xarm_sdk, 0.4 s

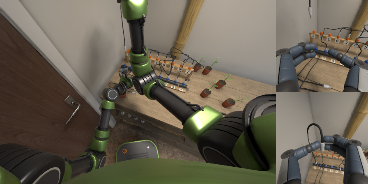R 701 -49 1445, 88 -32 -34, -32 -94 6, 5, tips 0 -11 126, 12 10 130, -12 12 130. L 599 -22 1063, 95 -26 -17, -26 -97 0, 28, tips 0 23 130, 12 -22 131, -12 -22 131. Base. Camera 101 -8 1608, 50 -7 -86, -13 -99 0
right.set_servo_cartesian([701.1, -49.0, 1444.8, 170.7, -69.7, -10.2])
right.set_gripper_position(34)
right.move_thumb(0.0, -11.2, 126.4)
right.move_index(11.5, 10.3, 129.9)
right.move_middle(-11.5, 11.6, 129.9)
left.set_servo_cartesian([599.1, -21.6, 1062.8, -179.2, -80.0, -16.0])
left.set_gripper_position(187)
left.move_thumb(0.0, 23.1, 129.9)
left.move_index(11.5, -21.8, 130.7)
left.move_middle(-11.5, -21.7, 130.6)
base.move(0.0, 0.0, 0.0)

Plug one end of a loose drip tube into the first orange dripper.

right.set_servo_cartesian([701.3, -49.1, 1444.8, 170.8, -69.7, -10.3])
right.set_gripper_position(0)
right.move_thumb(0.0, -4.8, 123.0)
right.move_index(11.5, 4.0, 126.5)
right.move_middle(-11.5, 4.6, 126.1)
left.set_servo_cartesian([599.0, -21.5, 1062.9, -179.2, -80.0, -16.0])
left.move_index(11.5, -21.6, 130.7)
left.move_middle(-11.5, -21.6, 130.5)
